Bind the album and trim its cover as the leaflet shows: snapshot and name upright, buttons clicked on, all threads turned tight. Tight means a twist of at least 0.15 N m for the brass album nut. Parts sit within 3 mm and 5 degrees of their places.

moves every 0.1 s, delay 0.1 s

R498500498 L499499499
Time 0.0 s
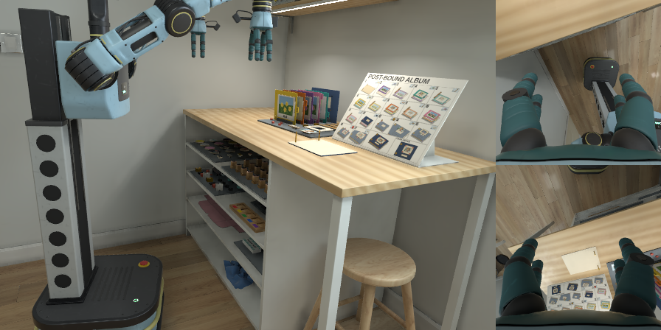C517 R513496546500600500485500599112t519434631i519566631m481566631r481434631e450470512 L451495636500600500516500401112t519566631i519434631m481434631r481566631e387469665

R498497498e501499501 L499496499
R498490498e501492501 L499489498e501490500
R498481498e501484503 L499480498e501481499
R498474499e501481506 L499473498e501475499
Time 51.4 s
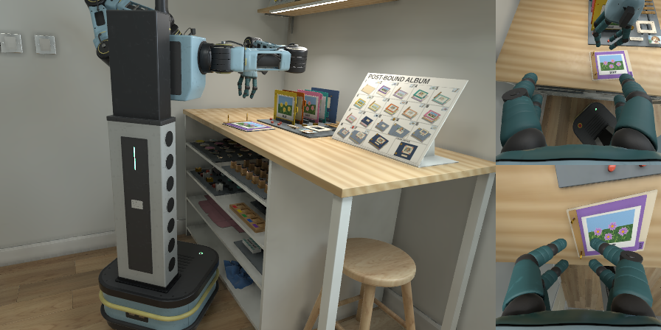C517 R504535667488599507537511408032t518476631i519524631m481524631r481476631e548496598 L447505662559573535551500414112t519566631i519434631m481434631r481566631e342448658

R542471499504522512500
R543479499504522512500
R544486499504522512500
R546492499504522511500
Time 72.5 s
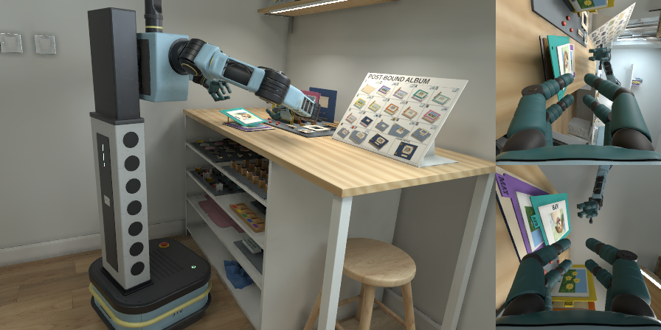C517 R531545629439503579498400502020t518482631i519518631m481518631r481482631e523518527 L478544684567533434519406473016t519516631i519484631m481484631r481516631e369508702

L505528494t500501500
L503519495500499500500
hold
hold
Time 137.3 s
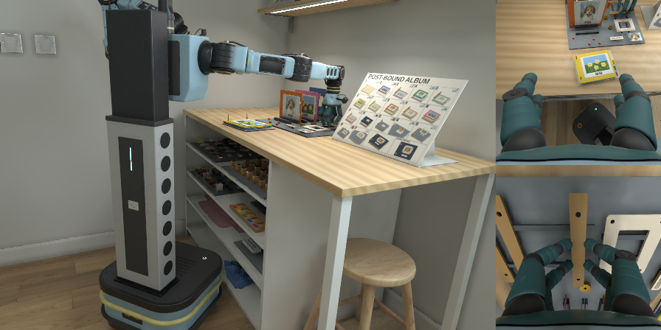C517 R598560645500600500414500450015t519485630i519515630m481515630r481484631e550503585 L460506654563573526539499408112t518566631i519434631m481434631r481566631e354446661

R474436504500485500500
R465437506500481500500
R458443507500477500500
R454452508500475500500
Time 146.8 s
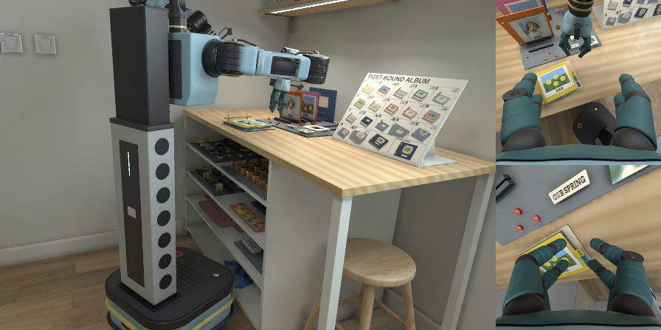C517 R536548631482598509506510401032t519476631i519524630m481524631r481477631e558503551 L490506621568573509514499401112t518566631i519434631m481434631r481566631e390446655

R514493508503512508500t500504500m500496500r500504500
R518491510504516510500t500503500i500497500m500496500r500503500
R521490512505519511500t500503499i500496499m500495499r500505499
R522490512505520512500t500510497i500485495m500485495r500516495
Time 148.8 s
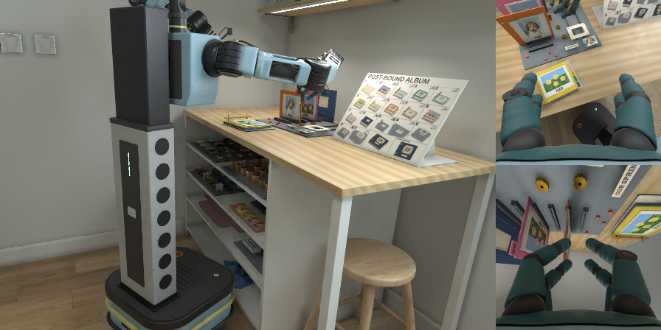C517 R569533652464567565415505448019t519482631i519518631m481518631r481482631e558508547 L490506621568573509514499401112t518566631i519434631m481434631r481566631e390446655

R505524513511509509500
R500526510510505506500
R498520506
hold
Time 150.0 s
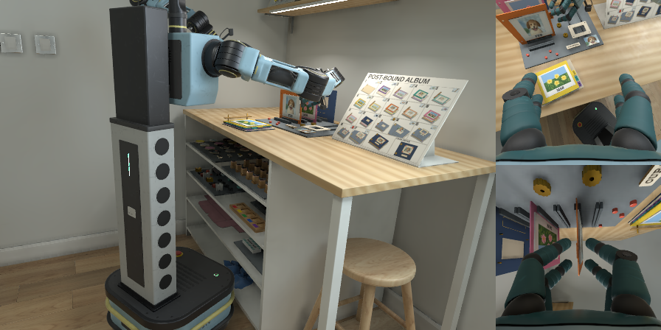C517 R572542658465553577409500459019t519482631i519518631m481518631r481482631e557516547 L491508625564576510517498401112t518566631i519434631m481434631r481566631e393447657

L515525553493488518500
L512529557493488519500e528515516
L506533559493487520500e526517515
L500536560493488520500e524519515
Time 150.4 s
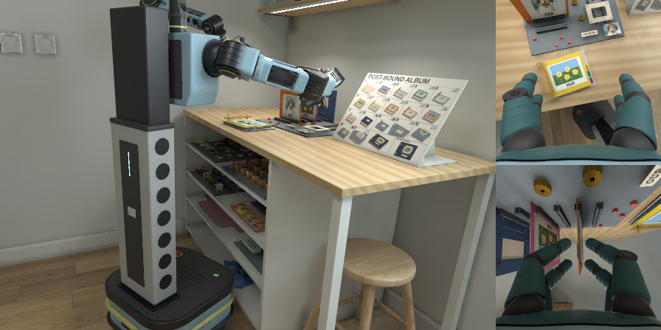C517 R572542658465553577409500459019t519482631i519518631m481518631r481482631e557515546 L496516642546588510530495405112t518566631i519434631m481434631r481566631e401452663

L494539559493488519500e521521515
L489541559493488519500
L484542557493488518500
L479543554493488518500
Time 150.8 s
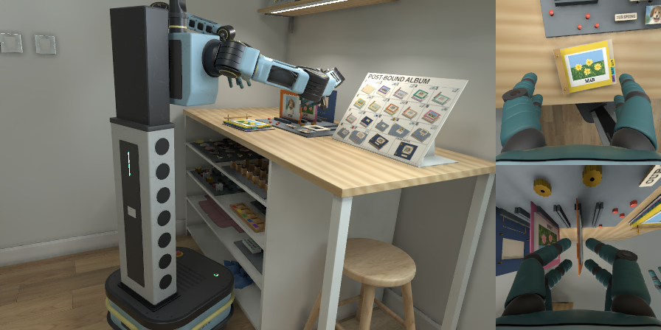C517 R572542658465553577409500459019t519482631i519518631m481518631r481482631e557516546 L495529661525597507543495410112t518566631i519434631m481434631r481566631e407459668

L476544551494488517500
L475546546495489516500
L480547535496492512500e513529513
R499499499 L486547523498495508500e511530512
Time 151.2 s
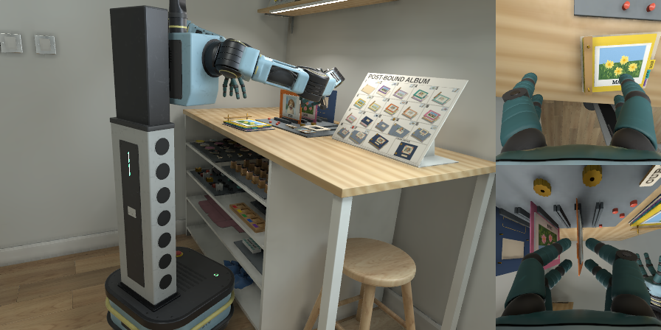C517 R572542658465553577409500459019t519482631i519518631m481518631r481482631e557516546 L488541675508600502553497415112t518566631i519434631m481434631r481566631e410466671

L492545512
L496540505
L497530501
L498520500e504513504
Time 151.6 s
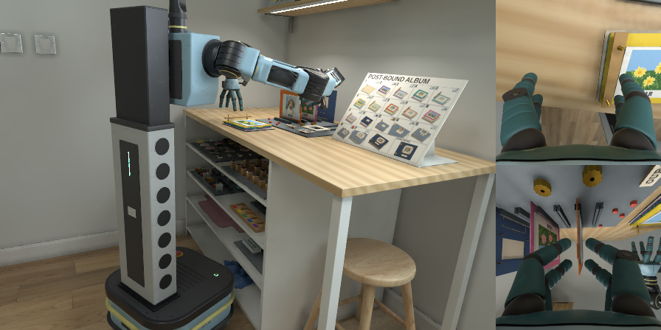C517 R572542658465553577409500459019t519482631i519518631m481518631r481482631e557516546 L485557681500600500557500418112t518566631i519434631m481434631r481566631e413475675

L498511499e501512504
L498505499500500500500e499511504
L497501499
hold
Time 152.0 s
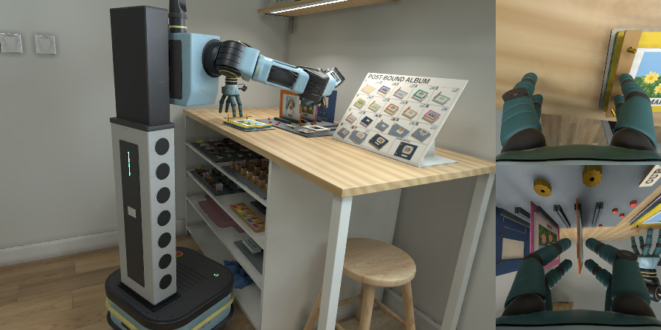C517 R572542658465553577409500459019t519482631i519518631m481518631r481482631e557516546 L485561681500600500557500418112t518566631i519434631m481434631r481566631e413478676

L497500499
L497500499
hold
hold
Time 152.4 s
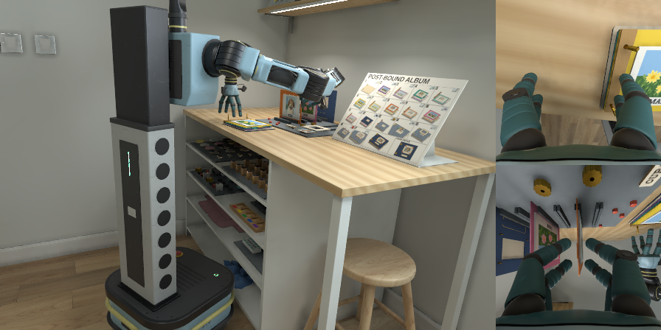C517 R572542658465553577409500459019t519482631i519518631m481518631r481482631e557516546 L484561681500600500557500418112t518566631i519434631m481434631r481566631e413478676

hold
R497500502504500501500 L499487500
R496501505508500503500 L500474499
R494502508513500506500 L503458492501501497500
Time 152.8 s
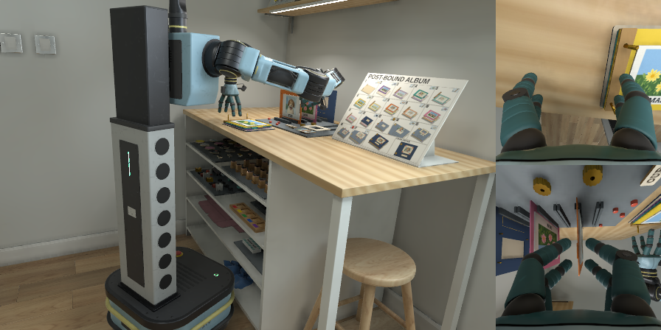C517 R572542658465551578409500459019t519482631i519518631m481518631r481482631e557516546 L484560681500600500557500418112t518566631i519434631m481434631r481566631e412478676

R493502510516500508500 L508449483502503494500
R492503512519500509500 L515447471504506490500
R491503513521500510500 L520450461506508487500
R492504513521500510500 L522453454506510485500e494476489
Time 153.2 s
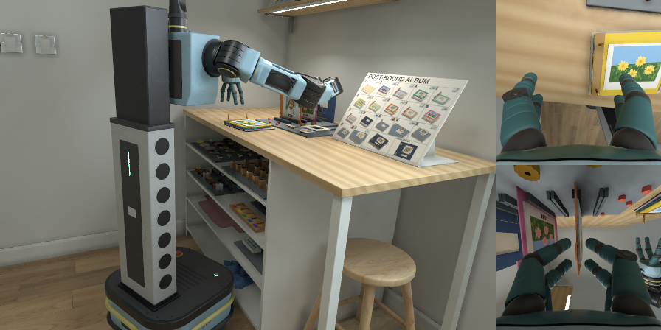C517 R569543663460531586409500458019t519482631i519518631m481518631r481482631e554524548 L488542674510599504552498415112t518566631i519434631m481434631r481566631e408470674

R492504512520501509500 L520454450506511484500
R493503511517501507500 L517455447506511483500
R494502508513501506500 L512457445507511482500
R496501505509500504500 L507458443507512482500
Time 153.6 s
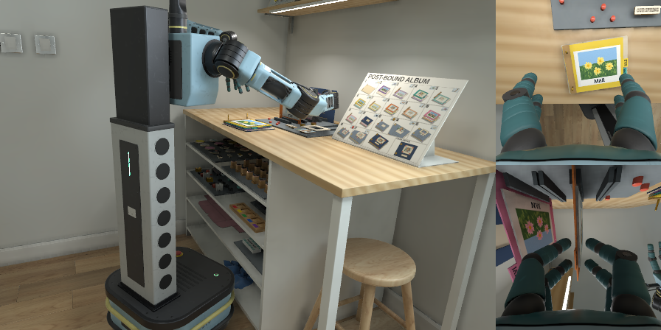C517 R567543666459512590409500458019t519482631i519518631m481518631r481482631e550530551 L494529660526596508543496410112t518566631i519434631m481434631r481566631e406464671

L502460441507512482500
L496462441507512481500
L491465441507512480500e480481487
L486469443506513481500e477483487
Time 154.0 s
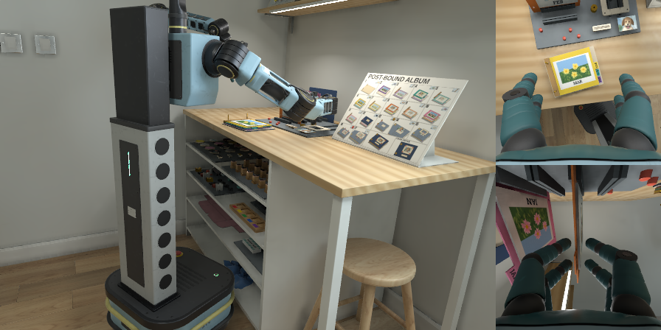C517 R567544667458505591409500458019t519482631i519518631m481518631r481482631e548533553 L496516641546588512530497405112t518566631i519434631m481434631r481566631e402458667

L483473446506513482500
L483479456505511485500
L486484466504508488500
L491490479502505492500
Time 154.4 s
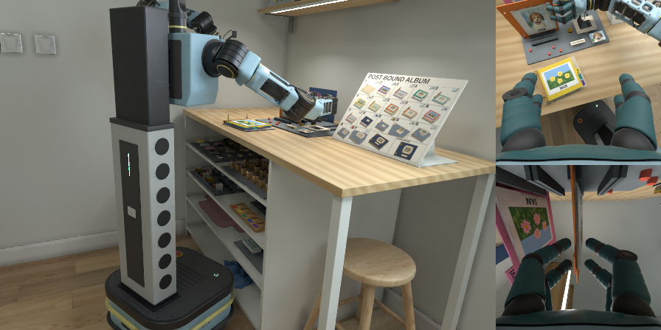C517 R567544667458505591409500458019t519482631i519518631m481518631r481482631e548533553 L491507624565575511517500401112t518566631i519434631m481434631r481566631e394452662

L495495489501503496500
hold
hold
hold
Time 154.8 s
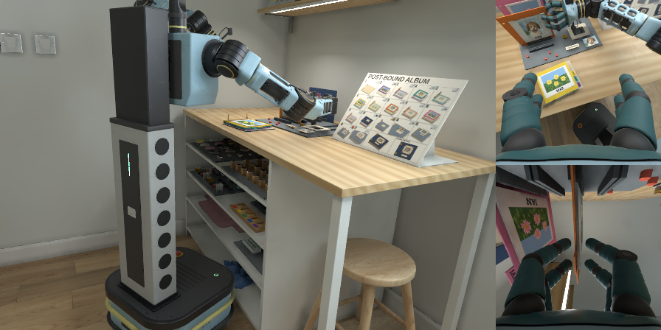C517 R567544667458505591409500458019t519482631i519518631m481518631r481482631e548533553 L490506621568573510514500401112t518566631i519434631m481434631r481566631e393451662

Rt500505500i500495500m500495500r500505500
hold
Rt500506500i500495500m500495500r500506500
Rt500506500i500495500m500495500r500506500
Rt500506500i500495500m500495500r500506500
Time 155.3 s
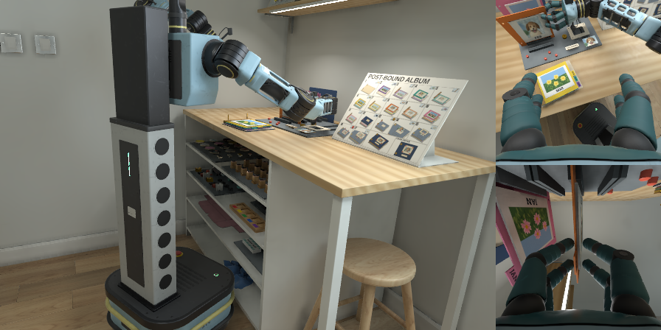C517 R567544667458505591409500458010t519487631i519514631m481513631r481487631e548533553 L490506621568573509514500401112t518566631i519434631m481434631r481566631e393451662

Rt500506500i500495500m500495500r500506500
R498497499t500501500i500495500m500499500r500506500
R498487496t500503499i500498499m500497499r500502499
R496475491499500501500t500513493i500483491m500481490r500517490
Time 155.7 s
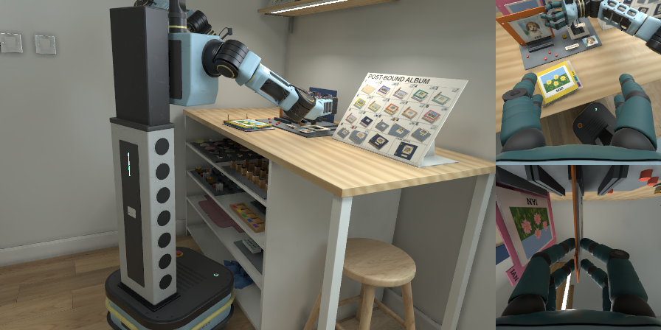C517 R567543667458505591409500458002t519491632i519509632m481511632r481492632e548533553 L490506621568573509514500401112t518566631i519434631m481434631r481566631e393451662

R484465482499501503500t500524486i500469479m500466478r500531478
R468462473498501505500t500530479i500462469m500462469r500539468
R454462466496500509500i500463470m500464471r500537469
R448469465494499512500i500464471r500536470
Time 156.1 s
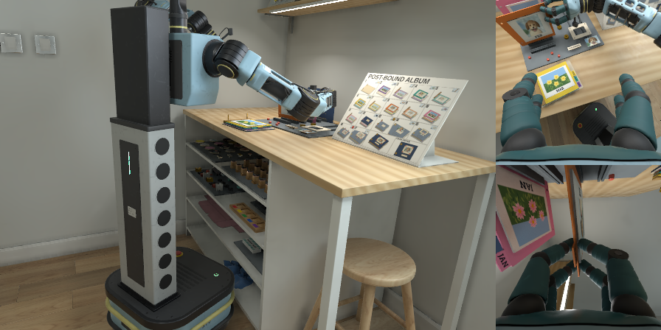C517 R562534662460506591408496460000t519493631i519507630m481506630r481495630e552530540 L490506621568573509514500401112t518566631i519434631m481434631r481566631e393451662

R455481472491499516500t500528481i500463471
R466492481488499519500
R476501487486498521500
R481504490486498522500
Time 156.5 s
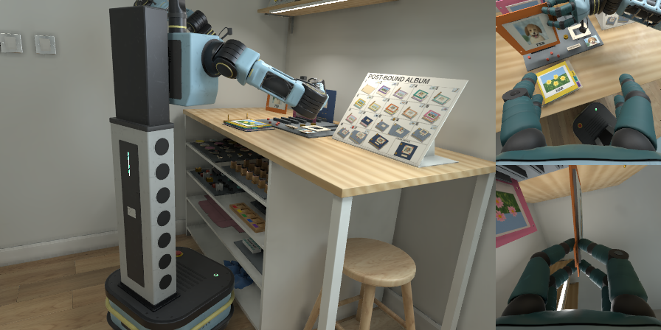C517 R549528654459508591410480461000t519493631i519507630m481506630r481495630e553527530 L490506621568573509514500401112t518566631i519434631m481434631r481566631e393452662

R483506490486498522500
R483506491486499522500
R483506491485499522500
R483507491485499521500
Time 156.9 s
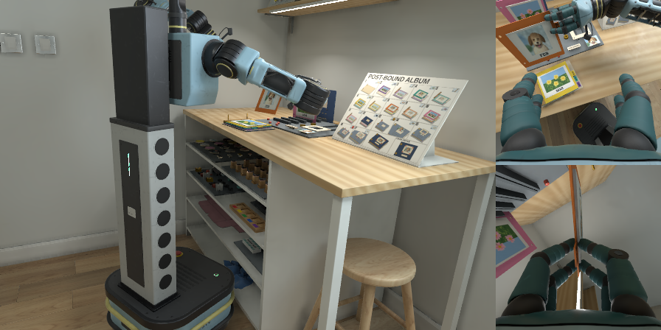C517 R543530651455511588421450466000t519493631i519507630m481506630r481495630e554523526 L490506621568573509514500401112t518566631i519434631m481434631r481566631e393451662

R483507491485499521500
R484507491486499521500
R483507491486498522500
R483507491485498522500
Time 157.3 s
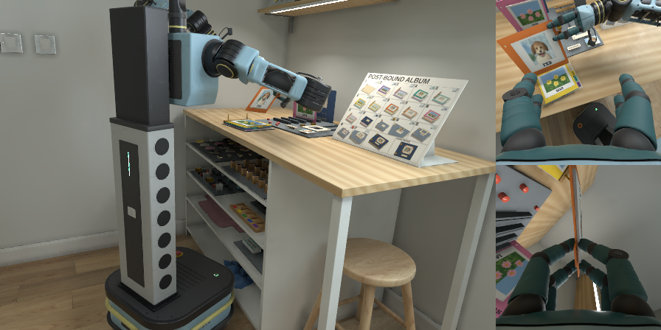C517 R539532648452514586433430474000t519493631i519507630m481506630r481495630e554521525 L490506621568573509514500401112t518566631i519434631m481434631r481566631e393451662

R483507491485499521500
R483507491485499521500
R482508491485499521500m500465472
R482509491485499521500
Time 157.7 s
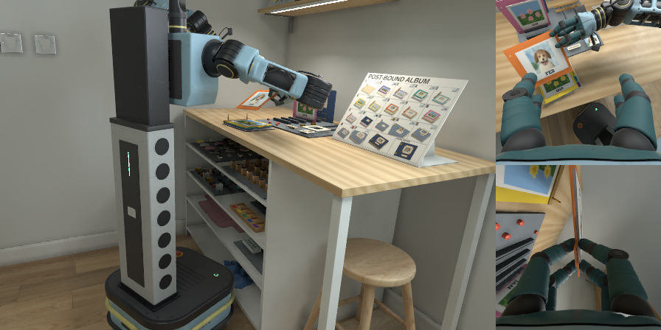C517 R533535646447515583453413486000t519493631i519507630m481506630r481495630e555520524 L490506621568573509514500401112t518566631i519434631m481434631r481566631e393451662

R482511490486499522500
R482514490486499521500
R481523490486499520500
R482531491488499518500
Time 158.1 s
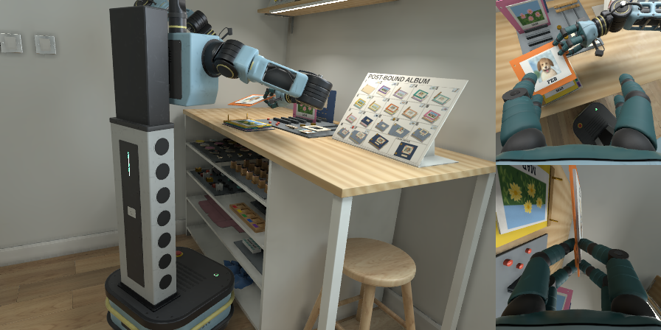C517 R527539642442515580478402502000t519493631i519507630m481506630r481495630e554520522 L490506621568573509514500401112t518566631i519434631m481434631r481566631e393451662

R486536493492499513500
R492533495495499507500
R496524498
hold
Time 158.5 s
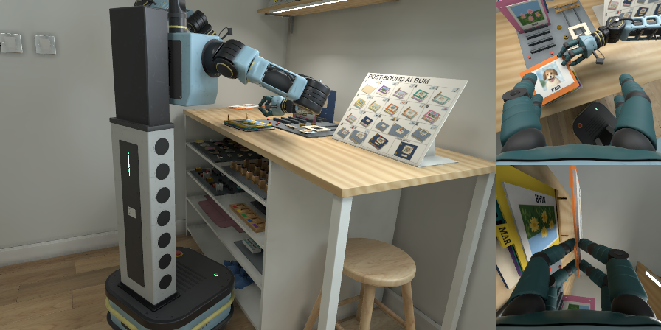C517 R523548640439514578491401511000t519493631i519507630m481506630r481495630e553524523 L490506621568573509514500401112t518566631i519434631m481434631r481566631e393452662

hold
R498501499
hold
hold
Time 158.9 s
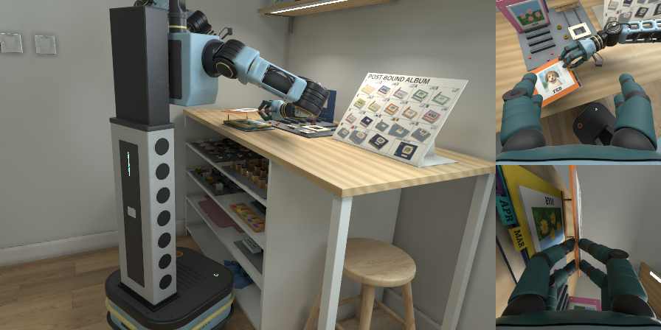C517 R523552640439514578492401512000t519493631i519507630m481506630r481495630e553525523 L490506621568573509514500401112t518566631i519434631m481434631r481566631e393451662

R502501501498501500500i500463470m500465473r500537469
R505504502496502501500
R506506503494503501500
R505508503494503500500
R503510502
